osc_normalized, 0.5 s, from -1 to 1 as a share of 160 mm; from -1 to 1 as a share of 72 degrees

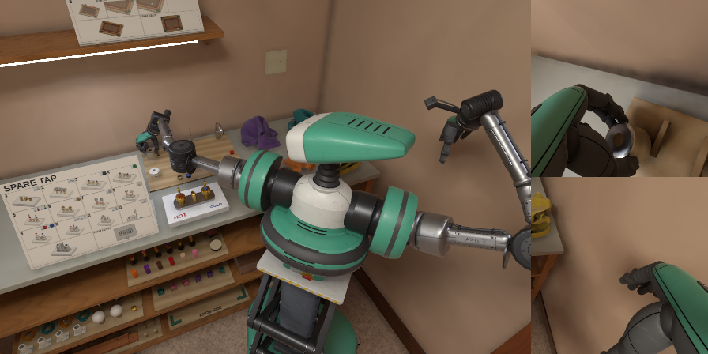R 301 -282 387, 0 0 -100, 100 0 0, 96, tips 15 -12 123, 21 106 124, 4 106 125, -13 107 122, -28 104 102. L 233 889 49, 0 0 -100, 24 -97 0, 39, tips 16 -19 125, 24 -72 125, 6 -73 125, -10 -40 60, -21 -40 54. Base. Camera -602 -126 920, 68 33 -66, 44 -90 0

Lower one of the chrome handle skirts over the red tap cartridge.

[0.000, 0.000, 0.000, 0.000, 0.000, 0.000, -1.00, 0.000, 0.000, 0.000, 0.000, 0.000, 0.000, 0.000, 0.000, 0.000, 0.000, 0.000, 0.000, 0.000, 0.000, 0.000, 0.030, -0.135, 0.203, 0.000, 0.000, -0.055, 0.51, 0.000, 0.000, 0.000, 0.000, 0.000, 0.000, 0.000, 0.000, 0.000, -0.005, -0.010, -0.008, -0.003, -0.006, -0.007, 0.000, 0.000, 0.000]
